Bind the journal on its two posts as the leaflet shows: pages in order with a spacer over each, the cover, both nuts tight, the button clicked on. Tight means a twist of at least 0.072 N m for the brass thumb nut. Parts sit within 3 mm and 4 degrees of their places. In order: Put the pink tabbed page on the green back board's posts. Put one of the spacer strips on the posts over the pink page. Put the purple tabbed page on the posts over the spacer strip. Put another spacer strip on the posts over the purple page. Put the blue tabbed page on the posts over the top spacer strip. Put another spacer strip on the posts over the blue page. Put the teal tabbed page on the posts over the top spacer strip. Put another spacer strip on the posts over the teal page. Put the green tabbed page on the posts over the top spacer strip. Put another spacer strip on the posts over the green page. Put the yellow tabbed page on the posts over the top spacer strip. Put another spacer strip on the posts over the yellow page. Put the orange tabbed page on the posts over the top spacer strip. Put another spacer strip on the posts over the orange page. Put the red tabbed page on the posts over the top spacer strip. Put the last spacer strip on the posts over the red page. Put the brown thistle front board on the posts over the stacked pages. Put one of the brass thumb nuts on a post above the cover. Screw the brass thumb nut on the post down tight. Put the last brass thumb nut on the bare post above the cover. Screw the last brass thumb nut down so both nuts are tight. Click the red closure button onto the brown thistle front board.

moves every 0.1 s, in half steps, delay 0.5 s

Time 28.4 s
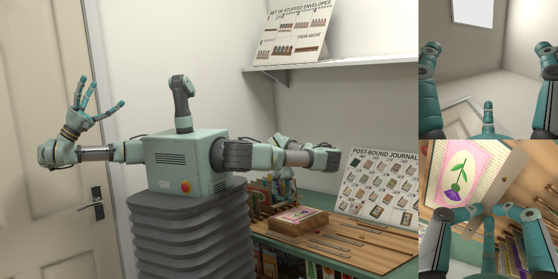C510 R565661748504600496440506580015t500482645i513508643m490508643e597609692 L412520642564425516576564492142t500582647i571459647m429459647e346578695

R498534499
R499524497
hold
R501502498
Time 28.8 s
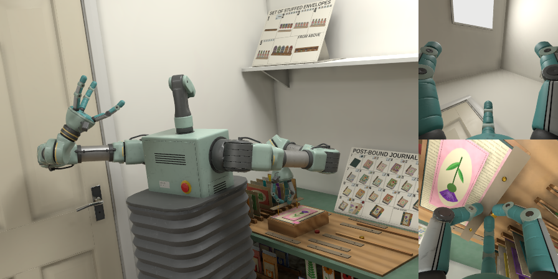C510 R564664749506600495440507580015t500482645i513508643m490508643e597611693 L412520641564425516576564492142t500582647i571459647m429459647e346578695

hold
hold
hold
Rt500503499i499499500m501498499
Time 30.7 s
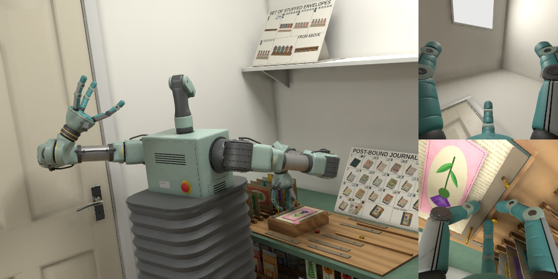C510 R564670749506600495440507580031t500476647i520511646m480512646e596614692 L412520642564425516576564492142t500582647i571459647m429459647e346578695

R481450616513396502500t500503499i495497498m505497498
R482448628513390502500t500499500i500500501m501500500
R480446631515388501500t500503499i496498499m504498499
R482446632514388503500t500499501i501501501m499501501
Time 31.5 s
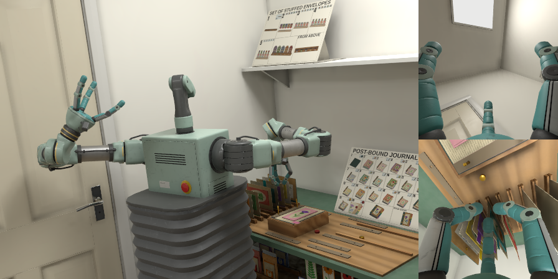C510 R561646771503600507402501521019t500482645i515509645m485509645e592595705 L412520642564425516576564492142t500582647i571459647m429459647e346578695

R497558523504476500500t500499501i502501501m498501501
R501564507
R502546501
R499524497m498501501
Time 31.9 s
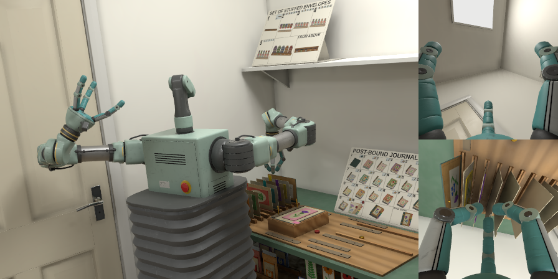C510 R558638793494599513409500458017t500483645i514508645m486508645e581586718 L411520642564425516576564492142t500582647i571459647m429459647e346578695

hold
hold
hold
hold
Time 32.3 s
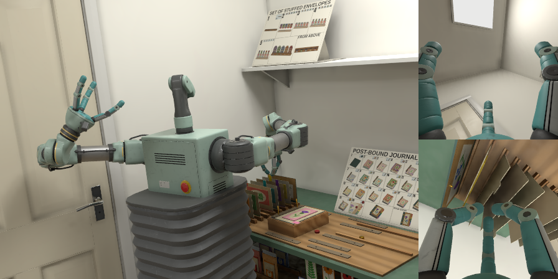C510 R557644800491599514420501440015t500483646i513507645m487508645e576590723 L411521642564425516577564492142t500582647i571459647m429459647e346578695

hold
hold
R502496496
hold
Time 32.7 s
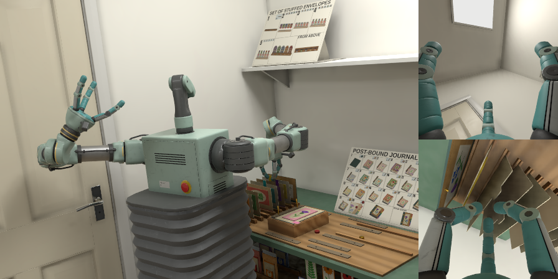C510 R556649801491598515420502440022t500481647i516509646m484510646e576593723 L411520642564425516577564492142t500582647i571459647m429459647e346578695

R502496496
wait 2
R501504498
R500512500t500504500i497498500m503498500
R498524499503500499500t500505500i496498500m504498500
R497532501t500505500i496498500m504498500
R497532501t500505500i496498500m504498500
R499524502t500505500i496498500m504497500
Rt500505500i496497500m504497500
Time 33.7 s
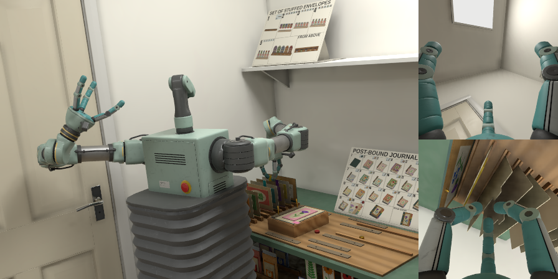C510 R557649801491598515420502440022t500481647i516509646m484510646e576593723 L411520642564425516576564492142t500582647i571459647m429459647e346578695

R501504498t500505500i496497500m504497500
Rt500501500i496497500m505497500
Ri495497500m501500500
Rt500503499i498499499m502499499
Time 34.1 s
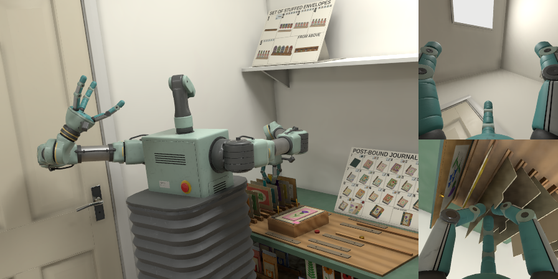C510 R556655801491598516420503440011t500487647i512507647m488507647e576596723 L411520642564425516576564492142t500582647i571459647m429459647e346578695

Rt500513493i489493492m511493492
Rt500520488i479488483m522487483
Rt500524484i473483476m527483477
R499492497i475484478m526484478
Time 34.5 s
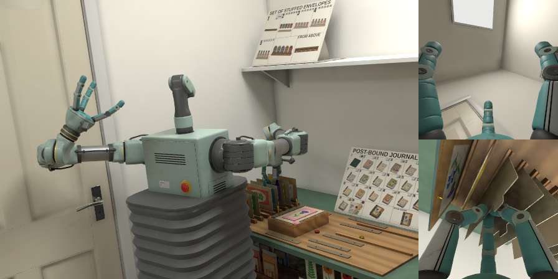C510 R556656801491598516420503440004t500490648i508505647m491505647e575597723 L411520642564425516577564492142t500582647i571459647m429459647e346578695

R500478496
R502460496t500522486
R507442490505502503500
R512432481510500507500
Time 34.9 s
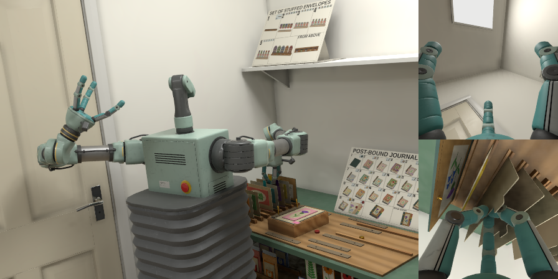C510 R556656802491598516420503440000t500493646i505504646m494504645e575597723 L412520642564425516576564492142t500582647i571459647m429459647e346578695

R525422464518500514500
R538414447526500520500e582500414
R550402433534500526500e594516386
R556394425540500532500e590524375
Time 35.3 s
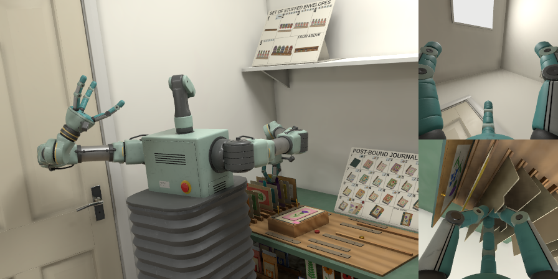C510 R557652801491598516420503440000t500493646i505504645m495504645e576596723 L411520642564425516576564492142t500582647i571459647m429459647e346578695

R559390420541500534500
R555394418540502536500
R550416415534508540500
R540446413524518546500
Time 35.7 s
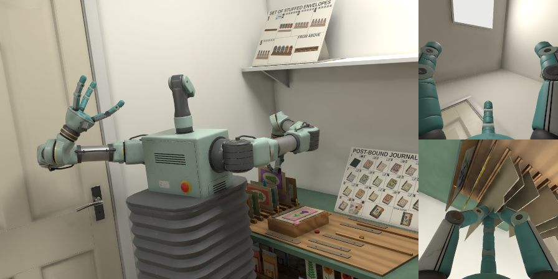C510 R561639796484595527419503441000t500493646i505504645m495504645e585592714 L411520642564425516577564492142t500582647i571459647m429459647e346578695

R530490405509530556500
R520524398498538566500
R512554392489544575500
R510566388484548579500
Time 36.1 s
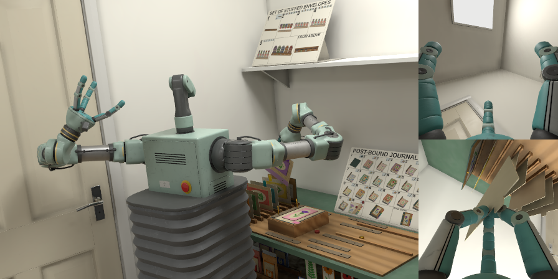C510 R570620783466580550419501442000t500493646i505504645m495504645e600596692 L412521641564425516576564492142t500582647i571459647m429459647e346578695

R506572386482548580500
R506572386480548579500
R503572387480548579500
R503574389480548579500e449516335
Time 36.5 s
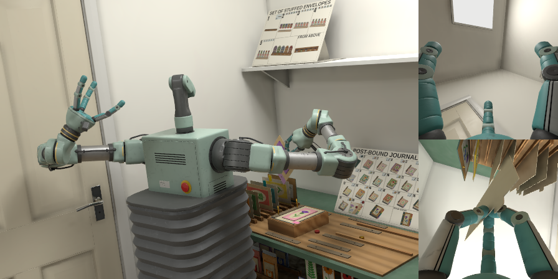C510 R575618766452562562413475458000t500493646i505504645m495504645e605608669 L412520642564425516576564492142t500582647i571459647m429459647e346578695

R503572392481548578500e451484340
R504568399482546574500e457454359
R502558416484540562500e463456392
R501548436489530548500e468472426
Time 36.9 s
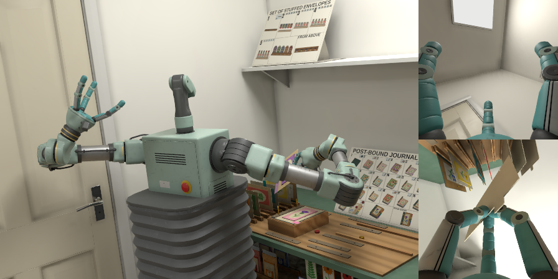C510 R577630747446544572428432488000t500493646i505504645m495504645e601624642 L412520641564425516576564492142t500582647i571459647m429459647e346578695

R499548462494518530500
R500550482496508516500
R499538497
R499520502
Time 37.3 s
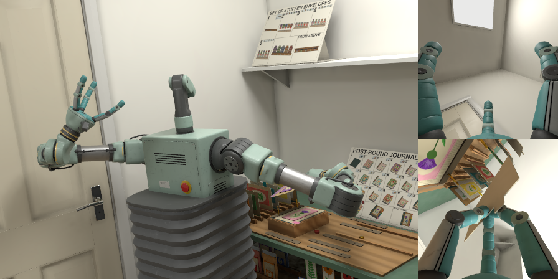C510 R578642728452529583467407513000t500493646i505504645m495504645e592623614 L412521641564425516576564492142t500582647i571459647m429459647e346578695

hold
hold
hold
hold
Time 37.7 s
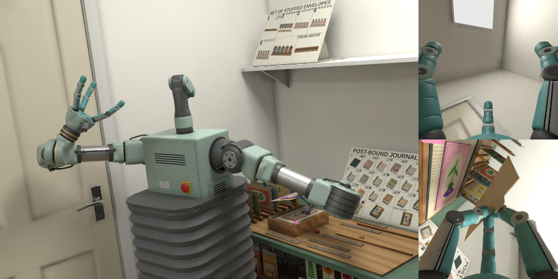C510 R578651721457524587486403519000t500493646i505504645m495504645e587621604 L412521641564425516576564492142t500582647i571459647m429459647e346578695

hold
R498498504
R497498505
hold
R498498504
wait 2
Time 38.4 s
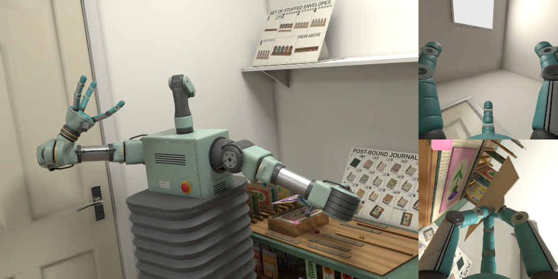C510 R578653721457524587486403520000t500493646i505504645m495504645e587623604 L412521641564425516576564492142t500582647i571459647m429459647e346578695

R499502502
R499504502
R499510502
R498514499501502498500
R498516499
R497514501
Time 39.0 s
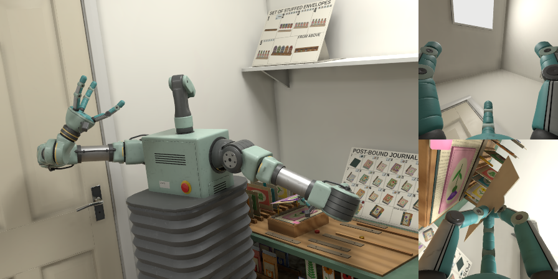C510 R578653722457524587486403520000t500493646i505504645m495504645e587623604 L412521641564425516576564492142t500582647i571459647m429459647e346578695

R499512502
R499514502
R499518502
R497524501
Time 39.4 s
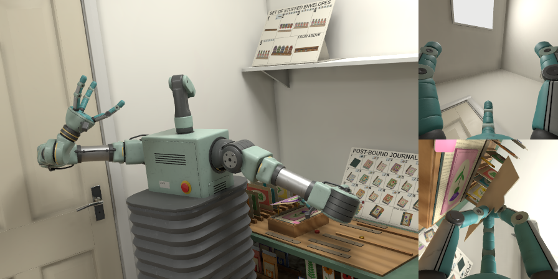C510 R578654722457524587486403520000t500493646i505504645m495504645e586624605 L412521641564425516576564492142t500582647i571459647m429459647e346578695

R497530501
R497534501
R499530502
R499522502
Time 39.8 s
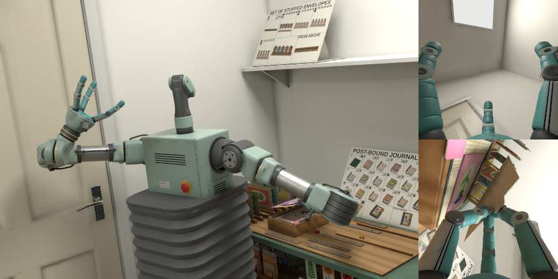C510 R578657721458524587485403519000t500493646i505504645m495504645e585626605 L412521641564425516576564492142t500582647i571459647m429459647e346578695

hold
hold
hold
R499498502
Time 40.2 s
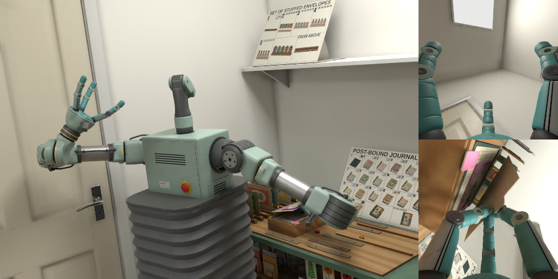C510 R578662721457524587485403519000t500493646i505504645m495504645e584629606 L412521641564425516576564492142t500582647i571459647m429459647e346578695

Rt500517490i480488485m520488485
Rt500506497i493495496m507496496
Rt500499500i501500500m499500500
Rt500498500i502501500m498501500
Rt500497499i503501499m498501499
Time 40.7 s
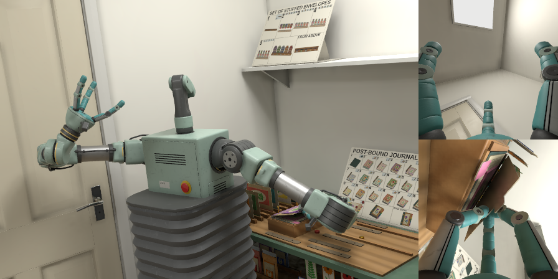C510 R578666721458524587485403519000t500493646i505504645m495504645e583631606 L412521641564425516576564492142t500582647i571459647m429459647e346578695

Rt500497499i503502499m497502499
Rt500495499i505502500m496502500
Rt500496500m496502501
Ri504501501m497501501
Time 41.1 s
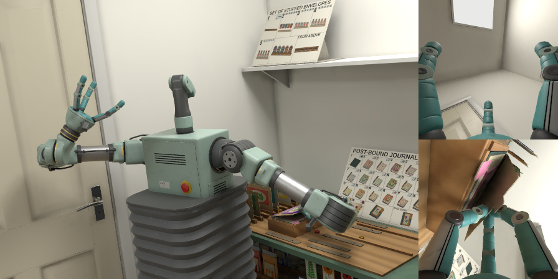C510 R578666722458524587485403519001t500491647i506505646m493505646e583631606 L412521641564425516576564492142t500582647i571459647m429459647e346578695

Rt500499501m498500501
R501498498m498500501
R506498492
R513498484
